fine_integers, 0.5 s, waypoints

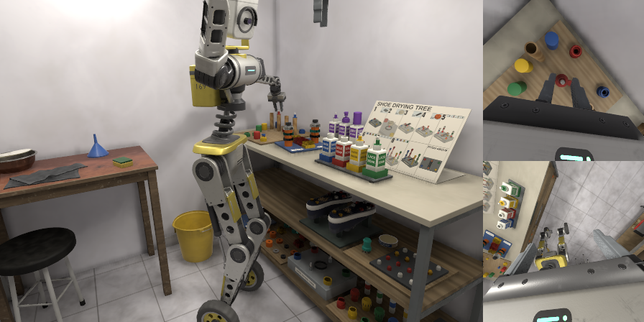R 407 -225 1345, 0 0 -100, 0 -100 0, 110. L -4 845 941, 4 40 -91, 99 -10 0, 30. Base. Camera 542 -1181 1231, -36 88 -30, 93 37 -4
40709,-22492,134482,-31412,9,-16,11000,-413,84523,94100,-20996,-18934,-4471,3024,0,0,0

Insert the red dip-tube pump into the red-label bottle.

40702,-22479,134513,-31413,2,-13,11000,-431,84503,92726,-21007,-18956,-4452,3024,-1,1,0
